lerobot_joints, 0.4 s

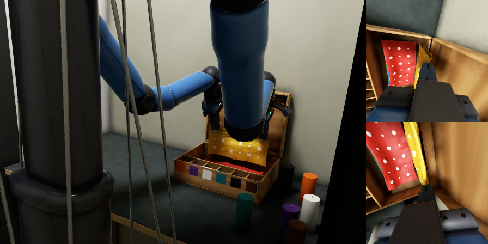R joints -9 28 80 -3 -88 -82, 670 -138 176, 35 0 -94, 94 0 35, 2. L joints -17 31 75 -6 -86 106, 670 58 176, 35 0 -94, 94 0 35, 2. Torso joints 760. Base. Camera -446 -421 527, 84 47 -27, 50 -86 4
{"right_j1.pos": -8.6, "right_j2.pos": 28.2, "right_j3.pos": 79.8, "right_j4.pos": -3.0, "right_j5.pos": -87.7, "right_j6.pos": -81.8, "right_grip.pos": 3, "left_j1.pos": -17.2, "left_j2.pos": 31.4, "left_j3.pos": 74.6, "left_j4.pos": -6.2, "left_j5.pos": -86.4, "left_j6.pos": 106.4, "left_grip.pos": 2, "t1.pos": 759.9, "forward.pos": 0.0, "left.pos": 0.0, "turn_left.pos": 0.0}

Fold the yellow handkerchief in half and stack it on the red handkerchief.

{"right_j1.pos": -8.6, "right_j2.pos": 28.2, "right_j3.pos": 73.5, "right_j4.pos": -3.1, "right_j5.pos": -81.0, "right_j6.pos": -81.5, "right_grip.pos": 1, "left_j1.pos": -17.0, "left_j2.pos": 31.6, "left_j3.pos": 67.8, "left_j4.pos": -6.1, "left_j5.pos": -79.5, "left_j6.pos": 107.0, "left_grip.pos": 1, "t1.pos": 759.9, "forward.pos": 0.0, "left.pos": -0.1, "turn_left.pos": 0.0}
